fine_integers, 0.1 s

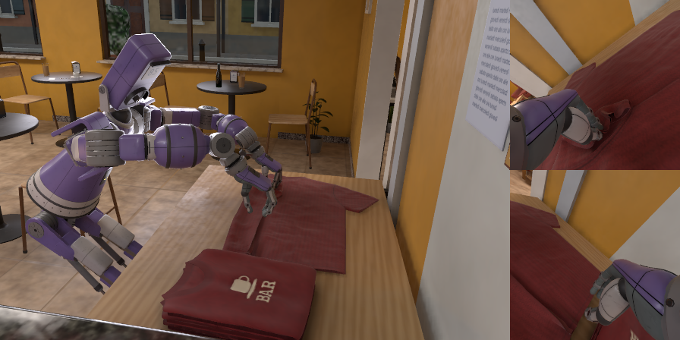R 658 -262 158, 0 0 -100, 99 17 0, 26, tips 15 27 124, 21 68 126, 4 68 125, -12 68 122. L 637 196 28, 2 0 -100, -100 0 -2, 0, tips 14 -41 125, 22 -52 126, 5 -51 126, -12 -47 122. Base. Camera 831 -1323 698, -16 92 -36, 98 18 3
65849,-26180,15787,20233,23999,17,2594,1521,2672,12435,2101,6759,12561,404,6773,12501,-1249,6776,12155,63677,19604,2835,-22073,22172,-230,0,1448,-4059,12482,2173,-5207,12619,526,-5149,12620,-1246,-4704,12206,0,0,0

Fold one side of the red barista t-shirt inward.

65848,-26163,15770,20231,23998,16,2567,1506,2666,12430,2106,6780,12567,432,6837,12503,-1297,6808,12153,63981,19658,3690,-22061,22173,-236,0,1970,-7616,10668,1883,-2929,11516,505,-3938,11964,-1244,-4686,12202,-3,8,1
